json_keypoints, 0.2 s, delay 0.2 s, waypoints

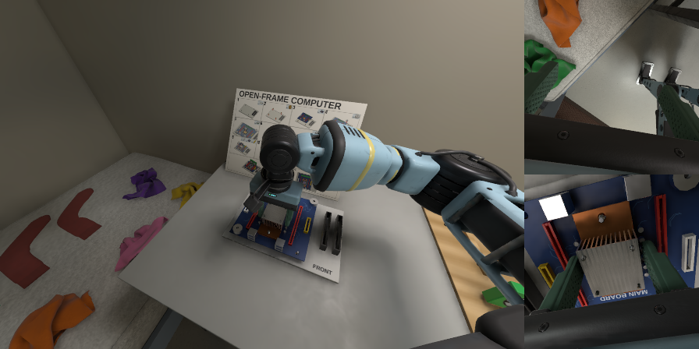R 485 -92 57, 0 0 -100, 53 85 0, 64. L 358 460 102, -1 0 -100, 0 -100 0, 110. Base. Camera 221 -14 442, 74 -13 -66, -17 -99 0
{"right": {"points": [485.5, -92.3, 176.8, 462.8, -127.8, 56.8, 507.2, -56.7, 56.7]}, "left": {"points": [358.7, 460.6, 222.4, 357.8, 395.2, 102.6, 357.9, 525.2, 102.2]}, "base": [0.0, 0.0, 0.000]}

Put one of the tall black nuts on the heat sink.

{"right": {"points": [483.4, -102.6, 207.4, 460.7, -137.4, 87.2, 505.8, -66.7, 87.5]}, "left": {"points": [357.9, 459.8, 223.0, 357.9, 394.7, 103.1, 357.9, 524.7, 103.0]}, "base": [0.1, 0.2, 0.000]}
